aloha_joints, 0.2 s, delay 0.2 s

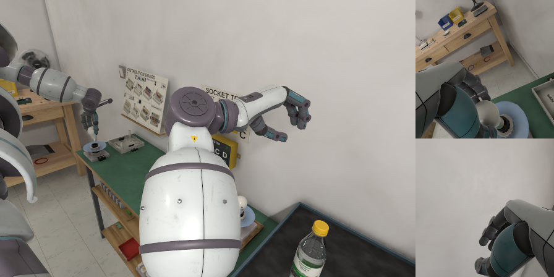R joints 53 67 -4 137 19 -81 54, 649 -430 562, 72 -25 -65, 61 -23 76, 25, tips 21 35 153, 30 80 155, 6 81 155. L joints 27 102 -30 116 61 -88 134, 455 690 179, 3 2 -100, 25 -97 -1, 46, tips 22 -23 153, 34 -89 154, 9 -90 155. Torso joints 498. Base. Camera 190 -689 772, 57 69 -45, 78 -62 4
[0.479, 1.775, -0.520, 2.023, 1.058, -1.541, 2.347, 0.38, 0.022, -0.023, 0.153, 0.034, -0.089, 0.154, 0.009, -0.090, 0.155, 0.923, 1.162, -0.071, 2.383, 0.332, -1.415, 0.947, 0.21, 0.021, 0.035, 0.153, 0.030, 0.080, 0.155, 0.006, 0.081, 0.155, 0.498, 0.000, 0.000, 0.000]

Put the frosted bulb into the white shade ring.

[0.475, 1.759, -0.511, 1.986, 1.078, -1.554, 2.320, 0.26, 0.022, -0.037, 0.151, 0.033, -0.083, 0.153, 0.009, -0.083, 0.153, 0.927, 1.161, -0.074, 2.383, 0.331, -1.417, 0.946, 0.21, 0.022, 0.035, 0.154, 0.030, 0.081, 0.155, 0.006, 0.080, 0.155, 0.498, 0.000, 0.000, 0.000]
